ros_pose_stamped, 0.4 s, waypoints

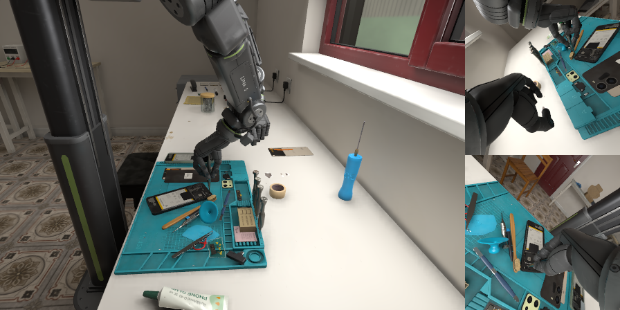R 304 -224 828, 2 5 -100, -100 0 -2, 1, tips 13 30 105, 19 40 105, 5 47 106, -8 35 52, -18 33 47. L 434 -70 845, -6 0 -100, -13 99 1, 14, tips 14 -21 91, 14 -59 92, 5 -37 63, -8 -33 55, -18 -33 50. Base. Camera 324 -808 1180, 6 89 -45, 100 -6 2
right_pose: {position: {x: 0.3044, y: -0.2236, z: 0.8276}, orientation: {x: -0.707, y: 0.707, z: 0.010, w: 0.023}}
right_gripper: {position: 0.0010}
right_thumb: {thumb_x: 0.0128, thumb_y: 0.0298, thumb_z: 0.1046}
right_index: {index_x: 0.0190, index_y: 0.0395, index_z: 0.1047}
right_middle: {middle_x: 0.0053, middle_y: 0.0472, middle_z: 0.1057}
right_ring: {ring_x: -0.0083, ring_y: 0.0347, ring_z: 0.0516}
right_little: {little_x: -0.0183, little_y: 0.0333, little_z: 0.0466}
left_pose: {position: {x: 0.4341, y: -0.0702, z: 0.8454}, orientation: {x: 0.063, y: -0.998, z: -0.001, w: 0.028}}
left_gripper: {position: 0.0144}
left_thumb: {thumb_x: 0.0140, thumb_y: -0.0206, thumb_z: 0.0906}
left_index: {index_x: 0.0142, index_y: -0.0585, index_z: 0.0918}
left_middle: {middle_x: 0.0054, middle_y: -0.0367, middle_z: 0.0625}
left_ring: {ring_x: -0.0080, ring_y: -0.0334, ring_z: 0.0554}
left_little: {little_x: -0.0181, little_y: -0.0328, little_z: 0.0497}
base: {forward: 0.0000, left: 0.0000, turn_left: 0.000}

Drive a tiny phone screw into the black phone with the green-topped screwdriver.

right_pose: {position: {x: 0.3055, y: -0.2242, z: 0.8303}, orientation: {x: -0.707, y: 0.707, z: 0.010, w: 0.024}}
right_gripper: {position: 0.0000}
right_thumb: {thumb_x: 0.0122, thumb_y: 0.0330, thumb_z: 0.1037}
right_index: {index_x: 0.0190, index_y: 0.0393, index_z: 0.1046}
right_middle: {middle_x: 0.0056, middle_y: 0.0442, middle_z: 0.1049}
right_ring: {ring_x: -0.0083, ring_y: 0.0348, ring_z: 0.0516}
right_little: {little_x: -0.0181, little_y: 0.0333, little_z: 0.0465}
left_pose: {position: {x: 0.4345, y: -0.0707, z: 0.8452}, orientation: {x: 0.064, y: -0.998, z: -0.001, w: 0.029}}
left_gripper: {position: 0.0142}
left_thumb: {thumb_x: 0.0140, thumb_y: -0.0204, thumb_z: 0.0906}
left_index: {index_x: 0.0136, index_y: -0.0579, index_z: 0.0920}
left_middle: {middle_x: 0.0054, middle_y: -0.0367, middle_z: 0.0626}
left_ring: {ring_x: -0.0081, ring_y: -0.0335, ring_z: 0.0549}
left_little: {little_x: -0.0178, little_y: -0.0323, little_z: 0.0499}
base: {forward: -0.0001, left: 0.0001, turn_left: 0.000}
